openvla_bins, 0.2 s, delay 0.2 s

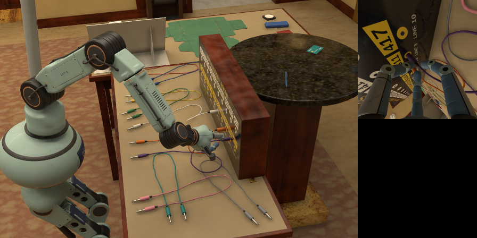R 141 76 1558, 63 9 77, -77 24 59, 18, tips 0 -15 147, 15 9 147, -15 8 147. Base. Camera 1085, -4 -81 -58

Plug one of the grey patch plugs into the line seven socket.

107 130 112 113 80 108 28 128 128 128 128 128 128 128 128 128 128 128 128
